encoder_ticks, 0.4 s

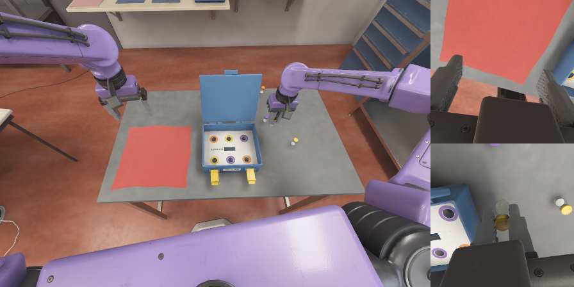R joints 121 57 41 102 -55 -77 65, 501 -325 125, 1 0 -100, -14 -99 0, 18. L joints 151 7 15 99 1 -65 38, 513 184 254, 0 0 -100, 0 -100 0, 94. Torso joints 837. Base. Head -10 60. Camera 116 -12 676, 49 -9 -87, -17 -98 0
3426,2693,2517,3205,1418,1167,2788,18,3761,2132,2224,3169,2057,1309,2476,94,837,0,0,2048,1935,2730

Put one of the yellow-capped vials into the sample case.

3409,2528,2573,3243,1456,1197,2950,12,3761,2132,2224,3169,2057,1309,2476,94,837,0,0,2048,1935,2730
